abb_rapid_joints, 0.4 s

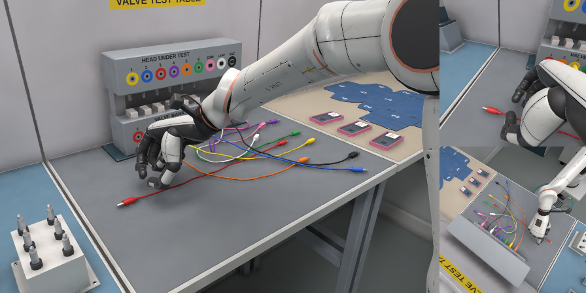R joints 4 16 104 44 43 -50, 685 126 885, -6 49 -87, 99 11 -1, 9, tips 25 45 155, 25 89 157, 9 62 105, -14 57 94, -30 56 85. Torso joints 357. Base. Camera 37 313 1312, 77 -45 -45, -49 -87 1
MoveAbsJ [3.7,16.0,104.2,44.1,42.6,-50.1], vmax, fine, tool0;
g_MoveTo 9.3;
Set_thumb [24.5,44.6,154.7];
Set_index [24.7,88.7,157.2];
Set_middle [9.2,61.7,104.9];
Set_ring [-14.1,56.8,93.6];
Set_little [-30.0,55.7,84.7];
Set_torso [357.3];
Set_base [0.0,0.0,0.0];

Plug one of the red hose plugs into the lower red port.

MoveAbsJ [-0.1,16.3,106.4,47.9,37.8,-49.3], vmax, fine, tool0;
g_MoveTo 8.0;
Set_thumb [24.6,46.1,154.7];
Set_index [25.1,86.5,157.1];
Set_middle [9.2,61.9,104.5];
Set_ring [-14.2,56.8,93.5];
Set_little [-30.3,55.8,84.1];
